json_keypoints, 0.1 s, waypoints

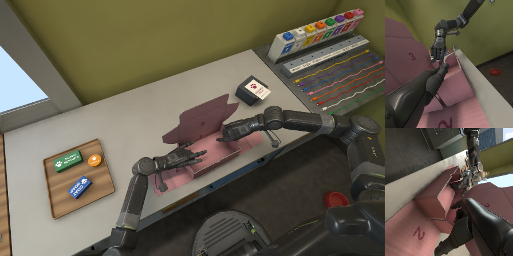R 492 -128 60, 50 3 -86, -5 100 1, 71, tips 15 -12 123, 15 105 124, 6 44 74, -10 40 66, -22 39 59. L 455 86 14, -15 -45 -88, -16 89 -43, 0, tips 54 -104 75, 26 -139 102, 4 -61 125, -13 -61 121, -40 -122 86. Base. Camera 204 241 859, 42 -26 -87, -46 -89 4
{"right": {"points": [431.7, -131.9, 164.0, 494.1, -173.8, 59.9, 489.6, -82.8, 60.5], "thumb": [14.7, -11.7, 123.2], "index": [14.8, 105.2, 123.5], "middle": [6.2, 43.8, 74.1], "ring": [-9.6, 40.2, 65.7], "little": [-21.6, 39.5, 59.2]}, "left": {"points": [473.0, 140.0, 119.9, 452.9, 95.1, 9.9, 456.1, 77.3, 18.4], "thumb": [54.3, -103.9, 75.3], "index": [26.3, -139.4, 101.9], "middle": [3.9, -60.7, 125.0], "ring": [-12.5, -61.5, 121.4], "little": [-40.1, -122.2, 86.1]}, "base": [0.0, 0.0, 0.000]}

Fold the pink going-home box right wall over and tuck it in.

{"right": {"points": [430.9, -147.2, 210.7, 493.7, -188.8, 106.7, 489.2, -97.6, 107.6], "thumb": [14.7, -11.8, 123.3], "index": [14.9, 105.4, 123.5], "middle": [6.2, 43.8, 74.2], "ring": [-9.6, 40.3, 65.8], "little": [-21.4, 39.5, 59.3]}, "left": {"points": [471.8, 139.8, 114.5, 451.5, 95.5, 4.5, 454.5, 77.6, 12.9], "thumb": [55.2, -103.7, 75.7], "index": [26.1, -141.0, 100.2], "middle": [4.1, -61.1, 125.6], "ring": [-12.5, -61.3, 121.3], "little": [-40.1, -122.0, 86.4]}, "base": [0.1, -0.1, 0.000]}
